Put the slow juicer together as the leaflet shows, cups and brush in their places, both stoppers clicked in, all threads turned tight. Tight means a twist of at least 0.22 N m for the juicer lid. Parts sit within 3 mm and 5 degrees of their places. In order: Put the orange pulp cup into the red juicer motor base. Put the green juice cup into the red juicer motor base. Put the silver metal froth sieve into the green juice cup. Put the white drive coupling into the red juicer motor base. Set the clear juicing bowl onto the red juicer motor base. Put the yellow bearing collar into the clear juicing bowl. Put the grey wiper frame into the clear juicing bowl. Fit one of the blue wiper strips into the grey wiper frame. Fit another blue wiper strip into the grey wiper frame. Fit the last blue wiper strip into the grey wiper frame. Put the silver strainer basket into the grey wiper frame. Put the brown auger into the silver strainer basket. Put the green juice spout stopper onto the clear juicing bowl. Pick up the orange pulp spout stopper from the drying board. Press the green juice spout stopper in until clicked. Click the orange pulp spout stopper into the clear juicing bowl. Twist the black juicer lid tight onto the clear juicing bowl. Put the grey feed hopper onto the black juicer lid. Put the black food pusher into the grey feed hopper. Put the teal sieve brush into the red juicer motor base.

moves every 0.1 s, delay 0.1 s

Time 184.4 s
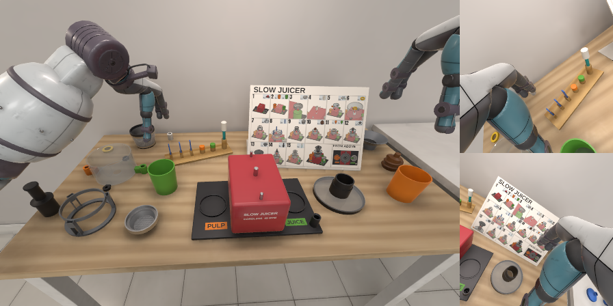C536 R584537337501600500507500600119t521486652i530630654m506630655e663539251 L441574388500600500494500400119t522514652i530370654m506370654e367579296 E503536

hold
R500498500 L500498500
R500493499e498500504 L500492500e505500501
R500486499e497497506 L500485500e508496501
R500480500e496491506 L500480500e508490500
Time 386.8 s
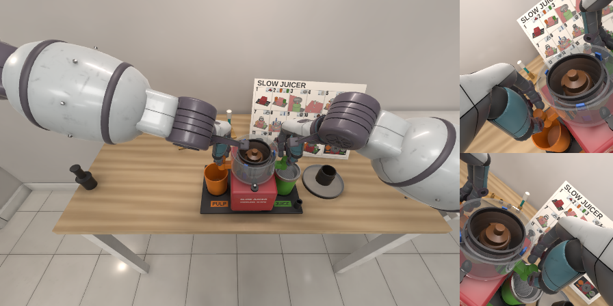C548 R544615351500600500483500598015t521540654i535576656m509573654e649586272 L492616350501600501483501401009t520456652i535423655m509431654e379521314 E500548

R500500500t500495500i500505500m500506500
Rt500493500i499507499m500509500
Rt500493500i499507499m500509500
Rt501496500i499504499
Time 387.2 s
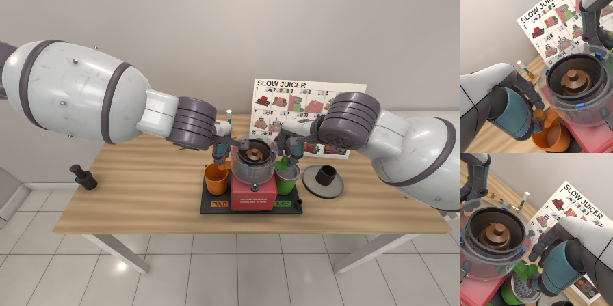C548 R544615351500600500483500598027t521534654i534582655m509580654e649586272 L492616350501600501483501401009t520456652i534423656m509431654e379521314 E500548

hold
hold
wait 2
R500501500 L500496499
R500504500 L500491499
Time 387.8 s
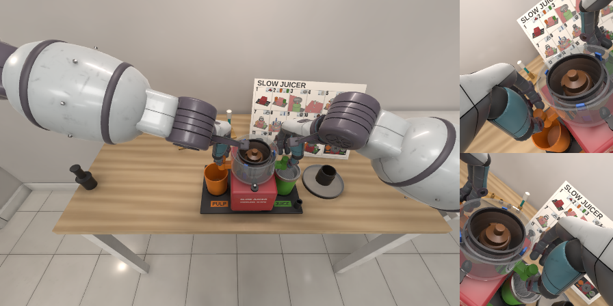C548 R544615351500600500483500598033t522532654i534585655m509584654e649586272 L492615350501600501483501401009t520456652i534423656m509431654e379521314 E500548

R500504500 L500485500
L500480500e497484495
Re500500499 L500477500
R500500500 L500477500
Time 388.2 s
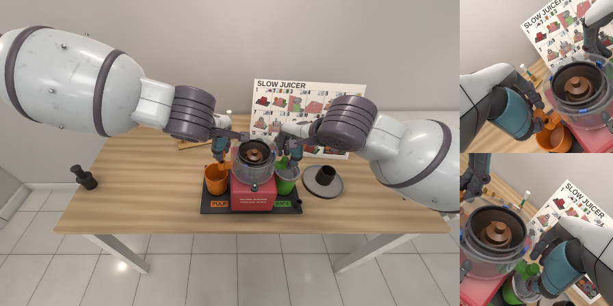C548 R544617351500600500483500598033t522532654i534585655m509584654e648587271 L492609350501600501483501401009t520456652i534423656m509431654e378519313 E500548

R500503499 L499486499
L500489502t500488497i499509497m499505498
L500499500
hold
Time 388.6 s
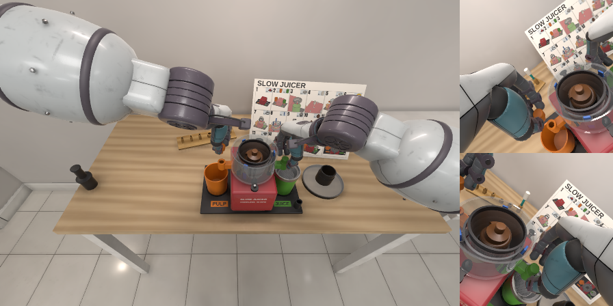C548 R544617351500600500483500598033t522532654i534585655m509584654e648587271 L492603350501600501483501401009t520456653i535423655m509431654e377514311 E500548

Lt501490497i498507498m500504499
L500505500499500499500t501492497i498506498m500503499e498501500
L498513500499500496500e494508497
L497519501499500495500
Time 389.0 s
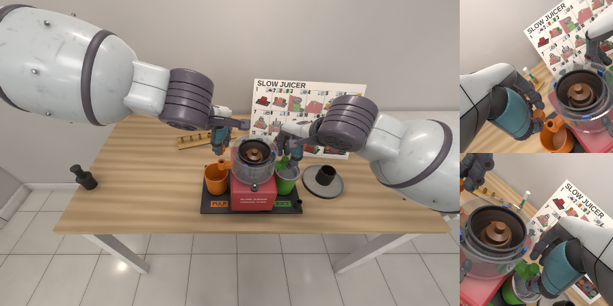C548 R544617351500600500483500598033t522532654i534585655m509584654e648587271 L492604350502600500483500401009t519457653i535423655m508431654e377514311 E500548

L497520501498500495500t501490498
L498519501499500496500
L500516500
L501513500500500499500
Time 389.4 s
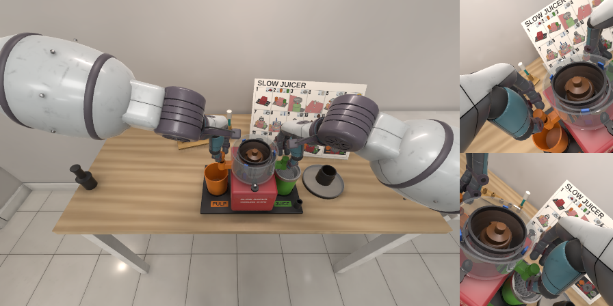C548 R544617351500600500483500598033t522532654i534585655m509584654e649587271 L492612350509600498483500401009t519457653i534423655m508431654e373521310 E500548

L500512500
L500510500e502502502
Le501500501
Lt502489497i499508498m500504499
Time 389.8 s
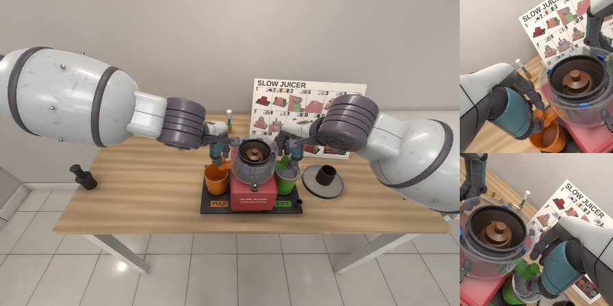C548 R544617351500600500483500598033t522532654i534585655m509584654e648587271 L492617350509600498483500401009t519456653i534423655m508431654e374524311 E500548

hold
hold
Lt501495499i499504499m500502499
Lt500501500i499500500m500500499
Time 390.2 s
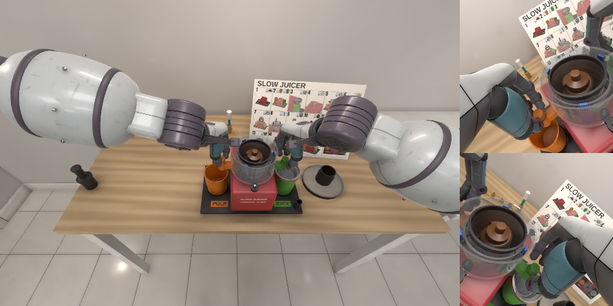C548 R544617351500600500483500598033t522532654i534585655m509584654e648587271 L492617350509600498483500401009t519456653i535423655m508431655e374525311 E500548

Li500499500m500499500
Lt500501500i500499500m500499500
Li500499500m500499500
Lt500501500i500499500m500498500
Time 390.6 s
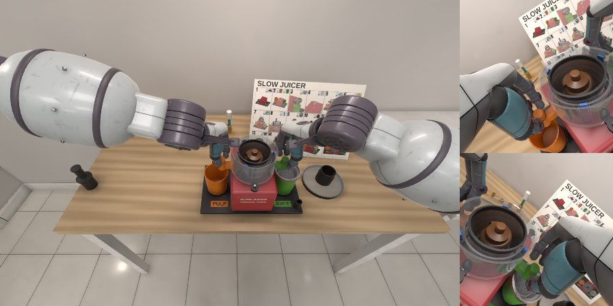C548 R544617351500600500483500598033t522532654i534585655m509584654e648587271 L492617350509600498483500401012t519458653i535421656m508430654e374525311 E500548

Lt500505500i499495499m500494500
Lt501506500i499496499m500490500
Lt502504500i499498500m501490500
Li500502500m501495500
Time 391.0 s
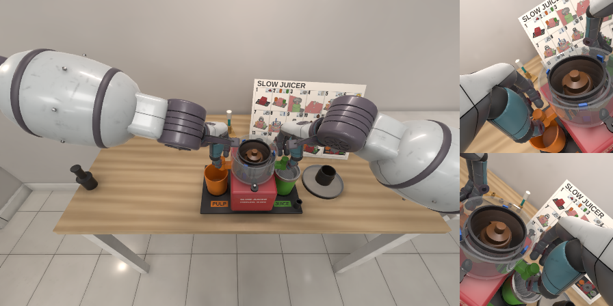C548 R544617351500600500483500598033t522532654i534585655m509584654e648587271 L492617350509600498483500401023t519463653i534417655m508422654e373525311 E500548

L500498500i500503500m501500500
L500493500500500501500m500502500
L501491500500500503500
L502493500501500505500i500501500
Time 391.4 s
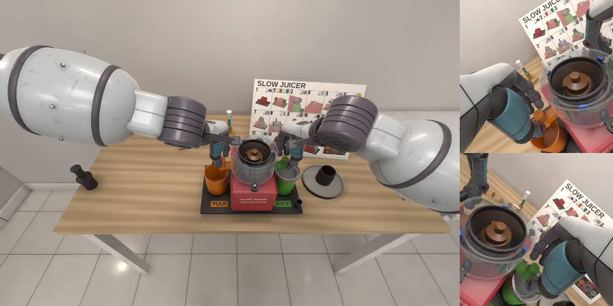C548 R544617351500600500483500598033t522532654i534585655m509584654e648587271 L492615350508600498483500401023t521463653i534420655m509420654e374524311 E500548

L502495500501500505500
L502495500501500505500
L502496500501500504500
hold
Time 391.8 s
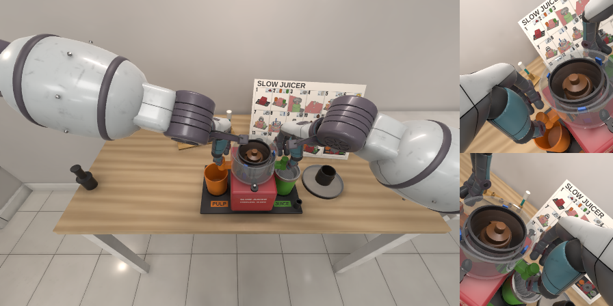C548 R544617351500600500483500598033t522532654i534585655m509584654e648587271 L492613350501600500483500401023t521463653i534421655m509421654e377521313 E500548

hold
hold
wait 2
L500500501
hold
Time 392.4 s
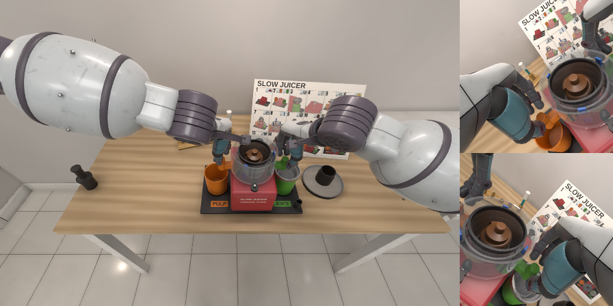C548 R544617351500600500483500598033t522532654i534585655m509584654e648587271 L492613350500600500483500401023t521463653i534421655m509421654e379520314 E500548

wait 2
Rt500506500i500497500m500497500 Lt501497500i500504500m500503500
Rt500507500i500495500m500495500 Lt501495500i500506500m500505500
Rt500507499i500495500 Li500506500m500505500
Rt500506500i500495500m500495500 Lt500496500i500506500m500505500
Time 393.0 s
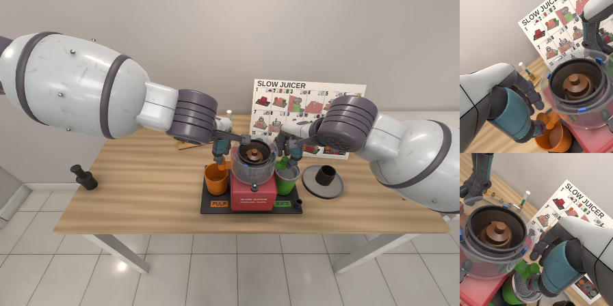C548 R544617351500600500483500598026t522536654i534582655m509582654e648587271 L492613351500600500483500401017t521461653i534424655m509423654e379520314 E500548

Ri500495500m500495500 Lt500496500i500506500m500505500
Rt500503500i500495500m500495500 Lt500496500i499506500m500505500
Rt500499500i500495500m500495500 Lt500496500i499506500m500505500
Ri500500499m500495500 Lt500496500m500505500
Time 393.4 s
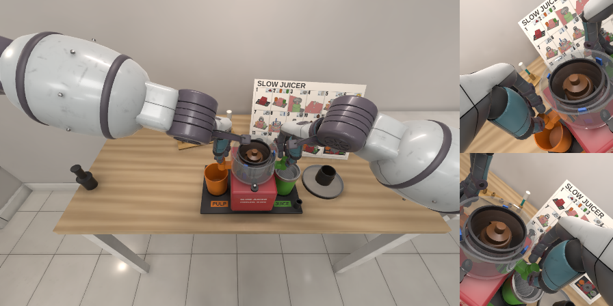C548 R544617351500600500483500598015t522540654i534577655m509575654e648587271 L492613351500600500483500401005t522456653i534431655m509429655e379520314 E500548

Ri500500499m500495500 Lt500496500i500503499m500505500
Rt500506498i499496499m500499499 Lt500495500
Rt501515496i499491498m500495497 Lt500498499i500502499m500501499
Rt502522493i498488497m499492495 Lt501490496i499505498m500505497
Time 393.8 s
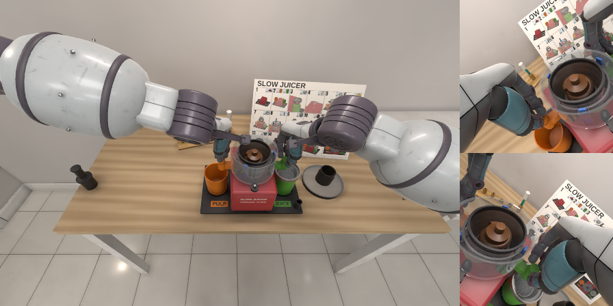C548 R544617351500600500483500598014t522540653i534576654m509572655e648587271 L492613351500600500483500401000t522451653i533436654m509435655e379520314 E500548

Rm499491496 Lt502480492i498510496m499509495
Lt502478491i497511496m499510495
Ri498488497 Lt501486495i498507497m499506497
Lt501494498i499503499m500502499
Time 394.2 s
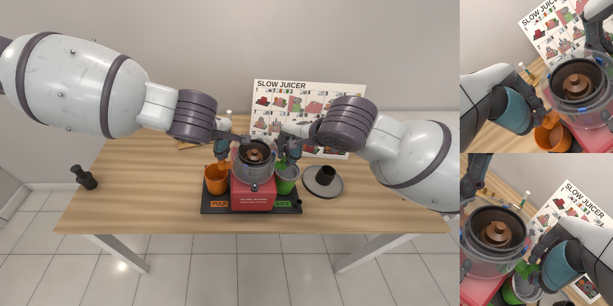C548 R544617351500600500483500598010t522542653i534575655m509571654e648587271 L492613351500600500483500401000t522447652i533437654m509438653e379520314 E500548

Lt500502500i500499500m499498501
hold
Lt499501500
R500502500 L500501500i500501500
R500504500 L500504499t500499500
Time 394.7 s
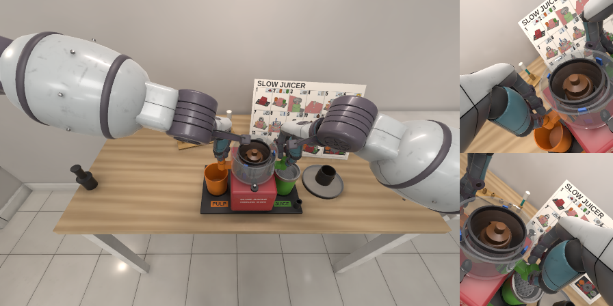C548 R544617351500600500483500599010t522542653i534574655m508570653e648587271 L492613351500600500483500401000t521450652i533436654m508436654e379520314 E500548

R500507500t502521493i497488495 L500507499m501500500e503502502
R500509500t502524491i497487494m500492496 L500509500i500502499m501501500e502502502
R500510500t503527490i497485494m500491496 L500512500
L499515500
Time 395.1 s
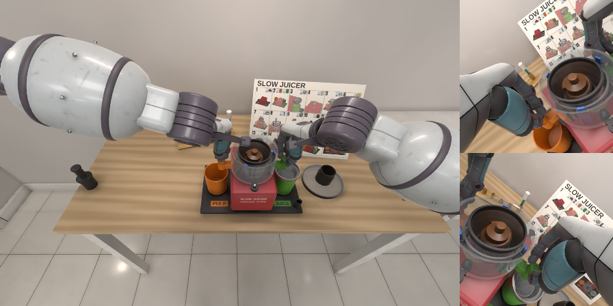C548 R544618352500600501483499598010t522543653i534574654m509570653e648588272 L493614351501600501483501401000t521450652i534437654m509437654e379520315 E500548

Rt503528489i497485495m499489495 L499518499t500498500
L499521498498501501500
L499523498i500499501
Lt502487496i499503500m500503499
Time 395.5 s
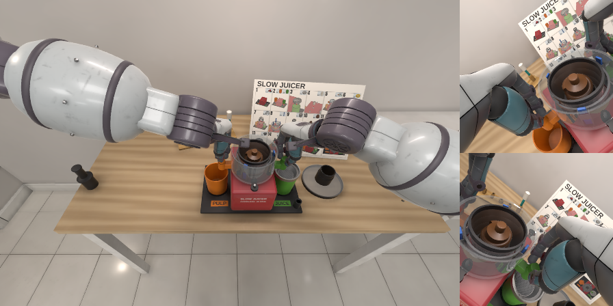C548 R544618352500600501483499599009t521544652i535575655m508570653e648588272 L493615352501600502482503402000t521451653i533439653m509438653e379521315 E500548

Lt503477491i498507497m499507496
Lt504472488i497510496m499510495
hold
R500508501 L498519497i497511496
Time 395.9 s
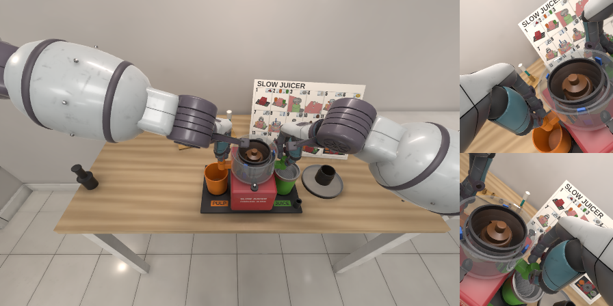C548 R544618352500600502483499599008t521544652i535575655m508570653e648588272 L493614352502600503482503402000t520449653i532440653m509439653e379522315 E500548

R500506501 L498513497
R500504501 L498506498t504475490i498508496m498509495e502496501
R500502501 L498500498t503479492i499507496m498507496
R500501501 L499497499
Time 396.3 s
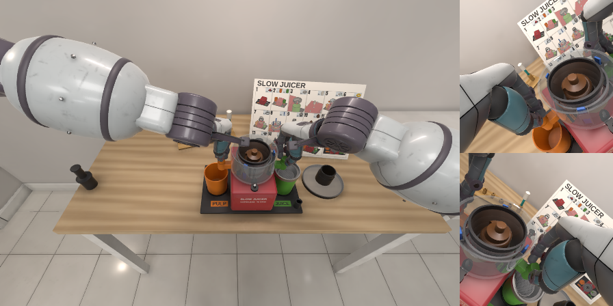C548 R544617351500600501483499599008t521544652i535575655m508570653e649587271 L493614351501600501482501402000t521449652i532439654m510439653e379520314 E500548

Lt503476490i498510495m498509495
Lt504474488i497511495m498511494
L500500500
Lt503477490i497509496m498509495
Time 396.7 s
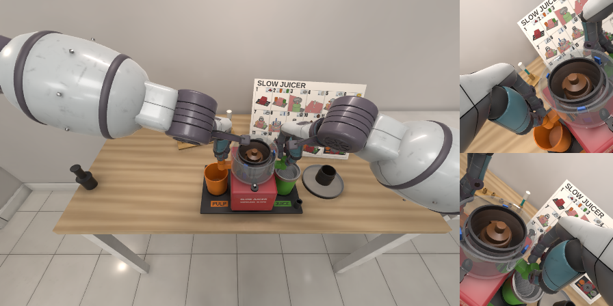C548 R544617351500600501483500598009t521544652i535575655m508570653e648587271 L492613350500600500482500402000t521447652i534439653m509438653e379519314 E500548

Lt503481492i498506497m498506496
Lt502495496i501496500m499496499
Lt501512500i501486501m500485501
Lt500518501i502485501m500484502
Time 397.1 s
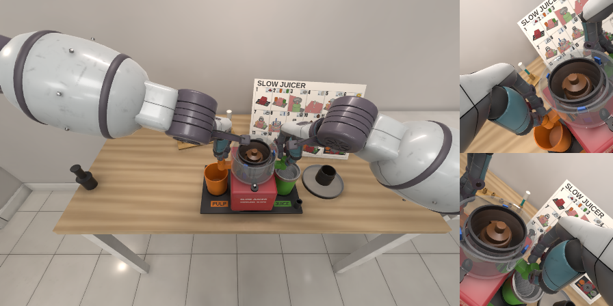C548 R544617351500600500483500598009t521544652i535575655m508570653e648587271 L492613350500600500482500402000t521447651i534436654m507436652e379519314 E500548

Li500486501m501487502
hold
Lt500502500i499497500
Li499500500
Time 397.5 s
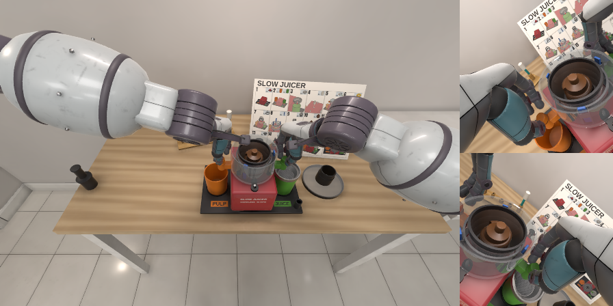C548 R544617351500600500483500598009t521544652i535575655m508570653e648587271 L492613350500600500482500402023t521464652i535420655m509420654e379519314 E500548

L500503500t500500501
L500508500
L499511501t500499501i500501500m500501500
L499512501
L499509500500499500500
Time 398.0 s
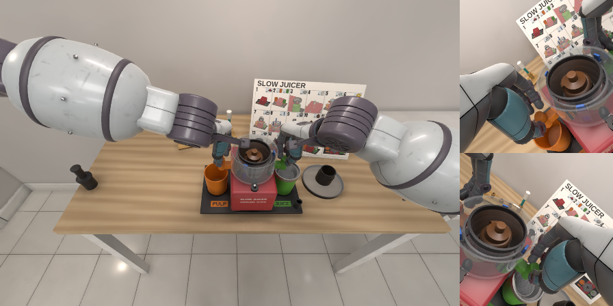C548 R544617351500600500483500598009t521544652i535575655m508570653e648587271 L492615350500600500482500402023t521464653i534421655m509420654e379521314 E500548

L500505500
hold
hold
hold
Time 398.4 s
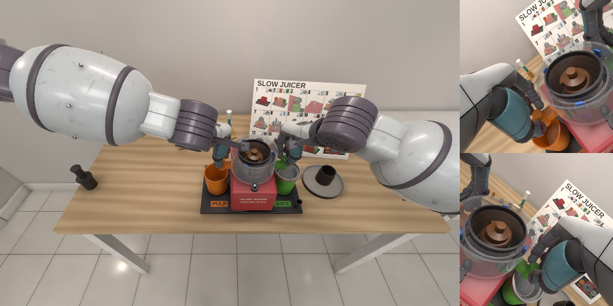C548 R544617351500600500483500598009t521544652i535575655m508570653e648587271 L492618350500600500483500401022t521463653i534421655m509421654e379523315 E500548

Lt500496500i500504500m501503500
Lt500494500i500505500m501505500
Li500505500m500505500
Lt500495500i499500500m500505500
Lt500497499i499503499m500501499
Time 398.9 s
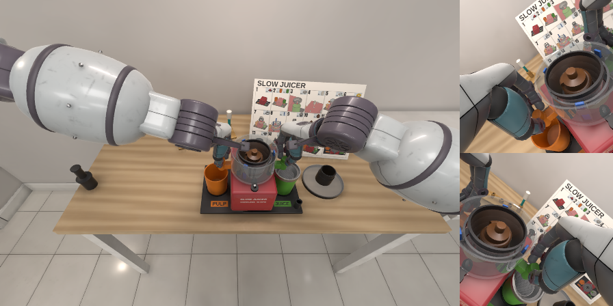C548 R544617351500600500483500598009t521544652i535575655m508570653e648587271 L492617350500600500483500401014t521459654i534424655m509425655e379523315 E500548

Lt500494498i499505499m500502499
Lt501493497i499506498m499503498
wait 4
Lt500495499i500504499m500502499
Lt500496499i500503499m500501499
Lt500497500m500501500
L500499500
L500497500
L500495500t500498499e500493499
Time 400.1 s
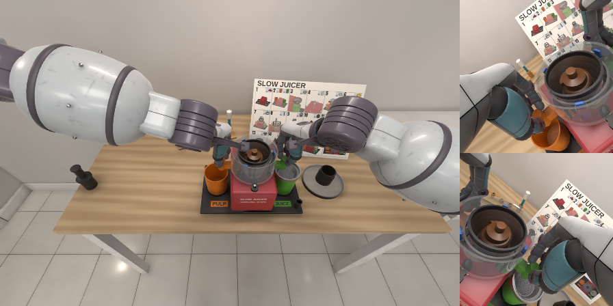C548 R544617351500600500483500598009t521544652i535575655m508570653e648587271 L492617350500600500483500401014t521458653i534424655m509425655e379523315 E500548

L500495500m500501499
Li499503499
Li499502500
Lt500499500
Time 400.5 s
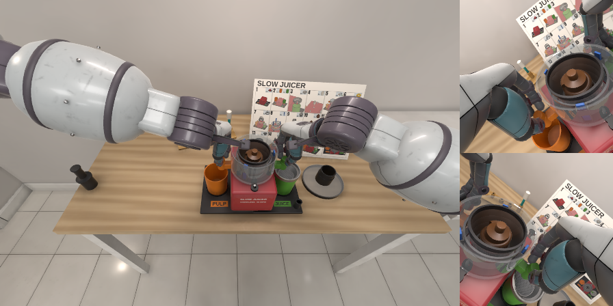C548 R544617351500600501483500598008t521544652i535575655m508570653e648587271 L492616350500600500483500401013t521458653i534424655m509425654e379521315 E500548

hold
Rt502519494i498489497m500493497
Rt500506498i499497499m500498499 Li500501500
R500501500t500499500i500501500m500501500 L499499500t500500499i500499500m500499500
R500500500 Lt500501500
Ri500501500m500501500 L500499500t500502500i500499500m500498500
R500499500t500499500m500501500 L500499500i500499499m500498500
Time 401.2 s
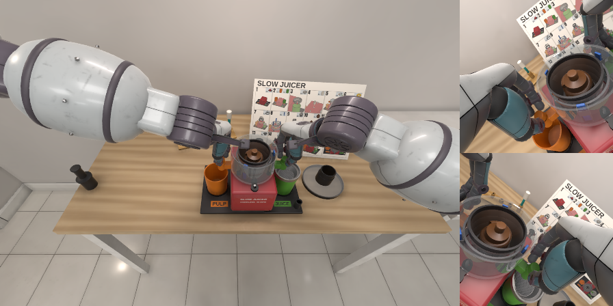C548 R544617351500600500483500599012t521542653i535577655m508571654e648587271 L492616350500600500483500401015t521458653i534423655m509425654e379521314 E500548

R500497500t500497500i500503500m500504500 L500496500t500504500i500496499m500496500
R500490500t500492500i499507499m500510500 L500489500t500507500i500493500m500493500
R500482500t500489500i498510499m501514500 L499480500t500511500i500491500m500490500
R501474500t500488501i499510500m501513501 L496472501500501500500t500510500i500492500m500491500e494481491
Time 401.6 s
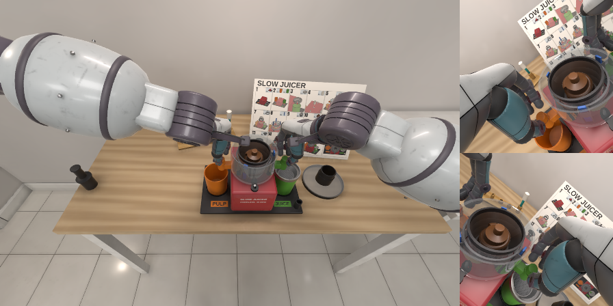C548 R544614351500600500483500599023t521537653i535582655m508578653e648587271 L492612350500600500483500401026t521464653i534417655m509419654e379520314 E500548

R504473500500499500500t500489500i500509500m501511501 L490471500
R512485502500496500500t500489500i500509500m500510500 L475483501499503500500i500498500
R521502504499493500500t500489500i500510500m500511500 L461498501499505500500e462502468
R530516506499489500500t500490500i500509500m500510500 L450507501500506500500e455510460
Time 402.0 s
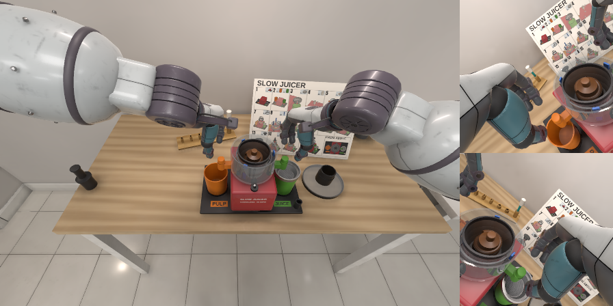C548 R548606351500600500479500598051t521523653i534594654m509593654e650582272 L484603351500600500480500402040t521472653i534411655m509411654e372513307 E500548

R538525507500487501500i500506500 L446509501500506500500e452514454
R543529507500487501500e525478459 L444511501499507500500e454515450
R544529507500486501500 L444509501500507500500e459515448
R544528508501486501500 L444509502500506500500e462514447
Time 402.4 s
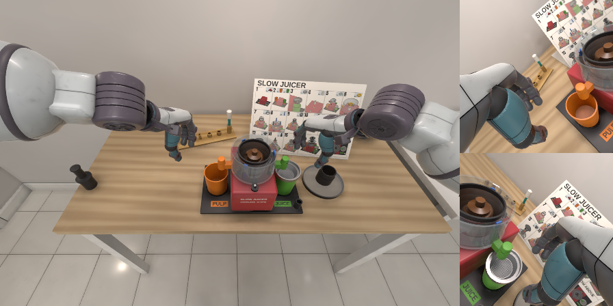C548 R564616354500600500461501592066t521515653i534601654m509601654e660575257 L461607351500600500470500405041t521472653i534411655m509411654e352519288 E500548

R543530507500486501500 L444512501499506500500
R542528508500487500500 L445510502499507500500e469525448
R538527508500488500500 L445510502500507500500e474525448
R530521506500490501500 L444510501500506500500e479519451
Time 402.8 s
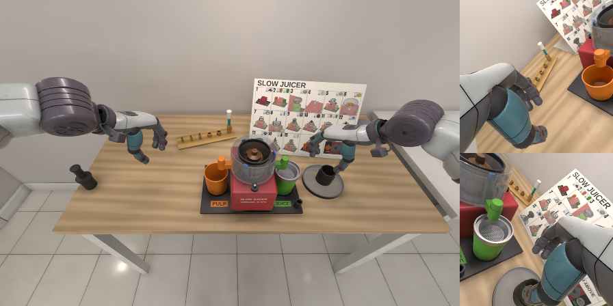C548 R583628357500600500442500582067t521515653i534601654m509601654e665567246 L437611351500600500460500408041t521472653i534411655m509411654e337526265 E500548

R521512504500494500500 L444509501500506500500
R510507501500497500500 L445511501499507500500
L444510502499507500500
R500501500 L444510502500507500500
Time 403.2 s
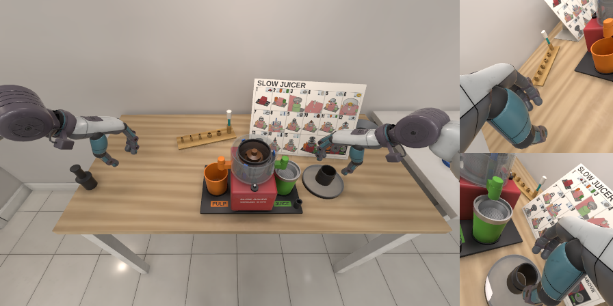C548 R590633359499600500436499576067t521515653i534601654m509601654e666567244 L413615352500600500451500413041t521472653i534411655m509411654e330535246 E500548

R500501500 L444510501500507500500
L445510501500507500500
L445509502500506500500
L446510502499506501500
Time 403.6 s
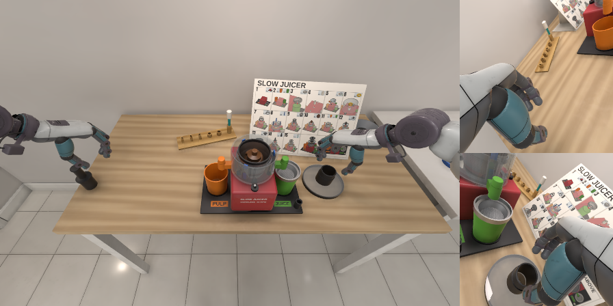C548 R590633359499600500436500577067t521515653i534601654m509601654e666567244 L389620352501600500443501418041t521472653i534411655m509411654e327540233 E500548

L449509502499506501500
L460507501500505500500
L472505501500504500500
L487503500
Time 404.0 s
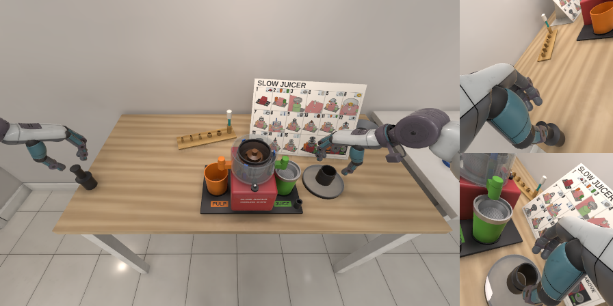C548 R590633358499600500436500577067t521515653i534601654m509601654e666567244 L370623353501600500436501423041t521472653i534411655m509411654e327542229 E500548

hold
hold
hold
R500501500
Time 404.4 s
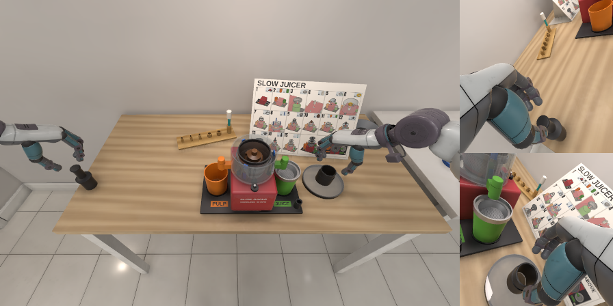C548 R590633358499600500436500577067t521515653i534601654m509601654e666567244 L368623353500600500436500424041t521472653i534411655m509411654e327542229 E500548

R500507499500500499500 L499500500
R501515498
R501519498
R501520499
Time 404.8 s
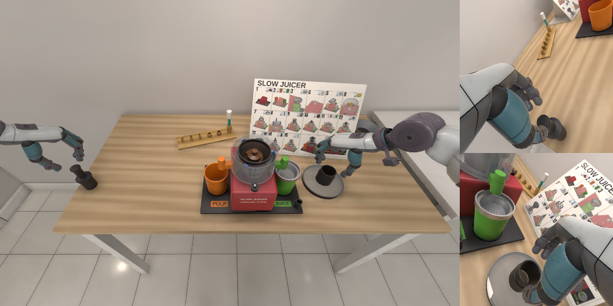C548 R590638358500600500436501577067t521515653i534601654m509601654e666568244 L368623353500600500436500423041t521472653i534411655m509411654e327542229 E500548

R500518500
R499516500
R499509500
hold
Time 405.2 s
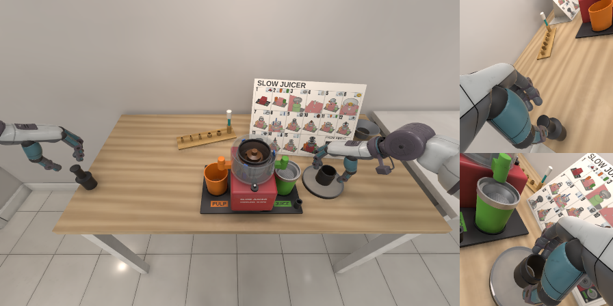C548 R590645358500600499436501576067t521515653i534601654m509601654e665570244 L368623353500600500436500423041t521472653i534411655m509411654e327542229 E500548

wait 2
Rt500504500i500498500m500499500
Rt500507500i500495500m500495500
Rt500510500i500491500m500492500
Rt500511500i500490500m500489500
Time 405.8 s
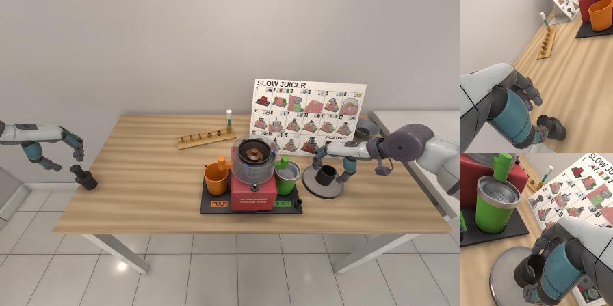C548 R590645358500600500436500577062t521518653i534599655m509600654e665571244 L368623353500600500436500423041t521472653i534411655m509411654e327542229 E500548

Rt500510500i500489500m500489500
Rt500499500i499500500m500501500
Rt501512498i499495499m500497498
Rt502525494i498490497m500492496
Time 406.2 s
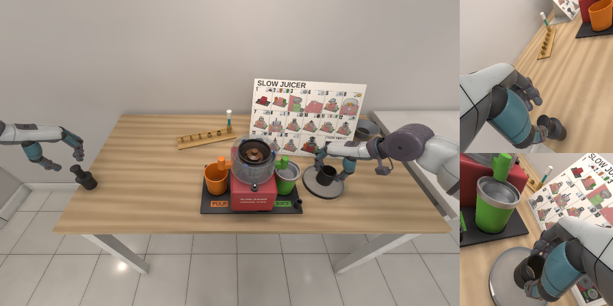C548 R590645358500600500436500577049t521524653i534592655m509592655e665571244 L368623353500600500436500423041t521472653i534411655m509411654e327542229 E500548

R500498500t503530492i499486497m499487496
R500488500
R500475500t503530492i498482497m500484496
R500460500m500484496
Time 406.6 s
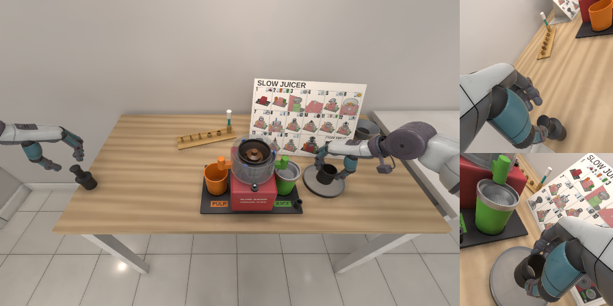C548 R590642358500600500436500577045t521527653i534592654m508592654e665570244 L367623353500600499436500423041t521472653i534411655m509411654e327542229 E500548

R500450499i498481496
R500443500e504480500
R498443500500499500500
R492444500500496500500
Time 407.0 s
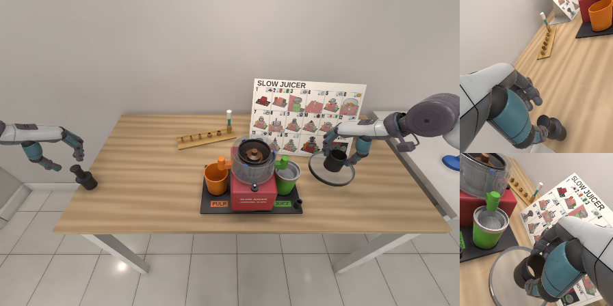C548 R590620358500600500436500577044t521527653i534592655m509591654e667563243 L368623353500600500436500423041t521472653i534411655m509411654e327542229 E500548

R483447498499492500500
R474450498499487500500
R468454498500484500500
R464459497500482500500
